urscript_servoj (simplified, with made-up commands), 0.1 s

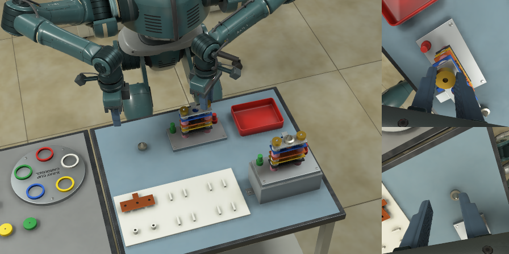R joints 134 48 -125 104 -63 84 -33, 440 -245 161, 1 0 -100, -98 19 -1, 36. L joints 122 14 -112 92 121 -78 115, 436 18 135, -1 0 -100, 73 -69 -1, 24. Torso joints 270. Base. Camera 1688 -330 1454, -66 16 -74, 27 96 -3
right: servoj([2.3384, 0.8327, -2.1787, 1.8127, -1.1007, 1.4636, -0.5765])
right: rq_move(172)
left: servoj([2.1255, 0.2434, -1.9553, 1.6081, 2.1181, -1.3536, 2.0068])
left: rq_move(200)
set_torso([0.270])
set_base([0.000, 0.000, 0.0000])

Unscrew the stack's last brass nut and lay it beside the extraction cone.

left: servoj([2.1265, 0.2467, -1.9555, 1.6132, 2.1164, -1.3492, 2.0158])
left: rq_move(209)
set_base([0.000, 0.000, 0.0001])
